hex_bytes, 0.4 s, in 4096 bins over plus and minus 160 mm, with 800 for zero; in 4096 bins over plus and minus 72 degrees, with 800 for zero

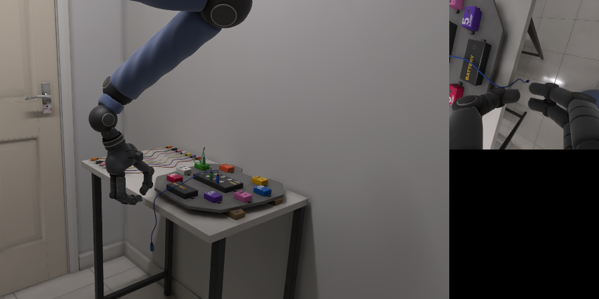R -226 475 1122, 37 92 15, -51 33 -79, 14, tips 0 -18 158, 15 17 160, -15 18 161. Base. Camera 1335, 2 27 96, 100 -6 0

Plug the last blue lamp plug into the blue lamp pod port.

6FF99CC0C849881554E95800800800800800800800800800800800800
